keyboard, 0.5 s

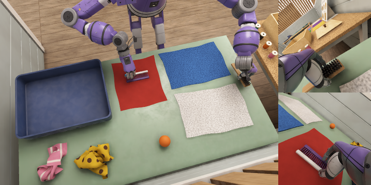R -43 996 527, 0 100 0, 35 0 -94, 29, tips 15 24 124, 21 69 125, 4 69 125, -13 70 122. L 634 1002 502, 0 100 0, -95 0 -32, 34, tips 16 -20 124, 22 -69 125, 4 -69 125, -13 -66 121. Base. Camera 1040, 1 93 37, 100 -1 0

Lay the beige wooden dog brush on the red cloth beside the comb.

R> a43 r64 s28 e3 x1 L> a37 r58 w2 e5 x15
